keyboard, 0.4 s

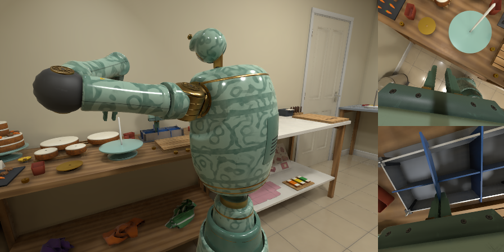R -239 306 1230, 0 100 -1, 91 0 42, 2. L -322 114 696, -33 92 23, 75 10 66, 22. Base. Camera 1222, -1 22 97, 100 3 0

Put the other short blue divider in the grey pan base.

R> f12 x2
